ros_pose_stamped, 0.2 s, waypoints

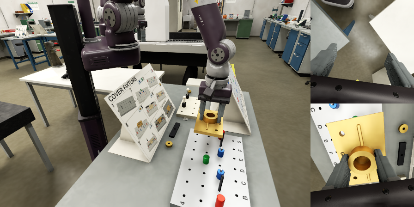R 279 -503 182, -1 1 -100, -77 64 2, 48. L 277 331 334, -1 0 -100, -1 100 0, 94. Base. Camera -58 -899 521, 28 82 -49, 94 -34 -4
right_pose: {position: {x: 0.2786, y: -0.5028, z: 0.1824}, orientation: {x: 0.424, y: -0.905, z: -0.009, w: 0.002}}
right_gripper: {position: 0.0478}
left_pose: {position: {x: 0.2772, y: 0.3306, z: 0.3342}, orientation: {x: 0.004, y: -1.000, z: 0.001, w: 0.006}}
left_gripper: {position: 0.0940}
base: {forward: 0.0000, left: 0.0000, turn_left: 0.000}

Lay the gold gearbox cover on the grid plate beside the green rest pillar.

right_pose: {position: {x: 0.2701, y: -0.5468, z: 0.1549}, orientation: {x: 0.423, y: -0.906, z: -0.003, w: 0.004}}
right_gripper: {position: 0.0376}
left_pose: {position: {x: 0.2770, y: 0.3305, z: 0.3342}, orientation: {x: 0.004, y: -1.000, z: 0.001, w: 0.006}}
base: {forward: -0.0001, left: 0.0000, turn_left: 0.001}
